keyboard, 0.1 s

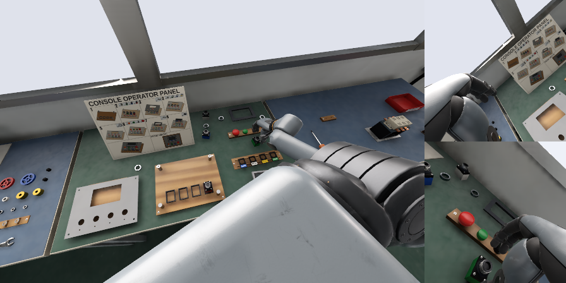R 233 633 441, 1 100 -1, -27 1 96, 56, tips 17 11 124, 27 83 125, 6 83 125, -13 40 67. L -528 248 31, 0 100 -1, 13 -1 -99, 96, tips 17 13 122, 29 -106 123, 6 -107 125, -18 -107 121. Base. Head -33 57. Camera 718, 0 84 54, 100 0 0

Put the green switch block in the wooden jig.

R> d1 w1
